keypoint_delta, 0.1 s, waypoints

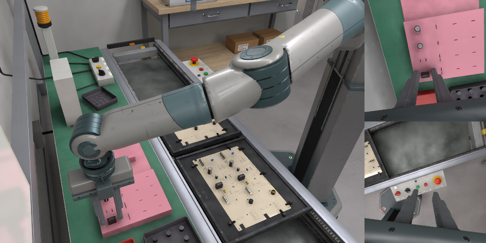R 53 376 1290, 0 100 0, 4 0 100, 36. L -168 619 413, 0 100 0, 92 0 39, 30. Base. Camera 662, 1 62 79, 100 -1 0

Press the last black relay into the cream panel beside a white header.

R500500501501500500500500500 L500504500501499499501499499 B500500500
